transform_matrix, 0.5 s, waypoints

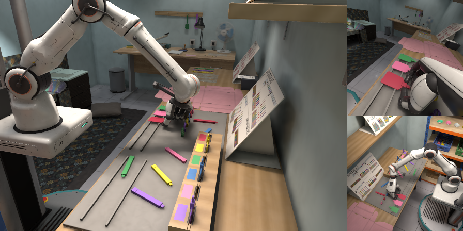R 506 273 808, -35 1 -94, 2 100 0, 5, tips 25 48 155, 26 85 157, 9 61 105, -14 57 94, -31 56 84. Base. Camera 743 -712 1315, -18 89 -42, 98 21 3
matrix: -0.937 0.022 -0.350 0.506 0.021 1.000 0.008 0.273 0.350 0.000 -0.937 0.808; gripper: 0.005; thumb: 0.025 0.048 0.155; index: 0.026 0.085 0.157; middle: 0.009 0.061 0.105; ring: -0.014 0.057 0.094; little: -0.031 0.056 0.084
base: 0.000 0.000 0.000

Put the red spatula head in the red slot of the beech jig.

matrix: -0.939 0.032 -0.342 0.507 0.031 0.999 0.008 0.273 0.342 -0.003 -0.940 0.809; gripper: 0.000; thumb: 0.026 0.058 0.150; index: 0.027 0.073 0.152; middle: 0.009 0.061 0.102; ring: -0.014 0.057 0.091; little: -0.030 0.056 0.082
